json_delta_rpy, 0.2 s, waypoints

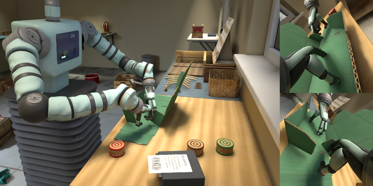R 495 -120 830, 3 15 -99, 56 82 14, 22, tips 14 15 91, 14 63 91, 5 36 63. L 475 47 813, 2 -1 -100, -50 87 -2, 80, tips 14 7 103, 18 -85 105, 3 -87 105. Base. Camera 702 -930 1279, -25 90 -35, 96 26 -2

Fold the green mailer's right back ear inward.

{"right": {"position": {"x": 7.7, "y": 12.9, "z": -0.6}, "rotation": {"roll": -4.3, "pitch": -5.0, "yaw": 7.0}, "thumb": {"thumb_x": 0.0, "thumb_y": 0.0, "thumb_z": 0.4}, "index": {"index_x": 0.1, "index_y": 0.2, "index_z": 0.8}, "middle": {"middle_x": 0.0, "middle_y": 0.6, "middle_z": 0.2}}, "left": {"position": {"x": 0.3, "y": -0.5, "z": -10.7}, "rotation": {"roll": 0.3, "pitch": 0.4, "yaw": 0.1}, "grip": 0.95, "thumb": {"thumb_x": 3.8, "thumb_y": -3.6, "thumb_z": 0.8}, "index": {"index_x": 0.1, "index_y": 0.2, "index_z": -0.2}, "middle": {"middle_x": -1.0, "middle_y": -0.2, "middle_z": 2.0}}, "base": {"forward": 0.1, "left": 0.0, "turn_left": 0.0}}
